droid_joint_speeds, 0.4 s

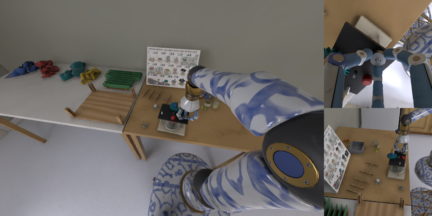R joints -28 -6 -15 121 -1 64 -166, 364 68 144, 0 0 -100, -100 0 0, 23, tips 0 -19 145, 17 10 145, -18 10 145. Torso joints 405. Base. Camera 16 159 624, 63 7 -77, 11 -99 0

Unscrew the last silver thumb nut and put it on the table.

[0.02, 0.00, 0.02, 0.00, 0.00, 0.00, 0.26, 0.80, 0.000, -0.025, 0.009, 0.026, 0.012, 0.010, -0.026, 0.018, 0.011, 0.000, 0.000, 0.000, 0.000]
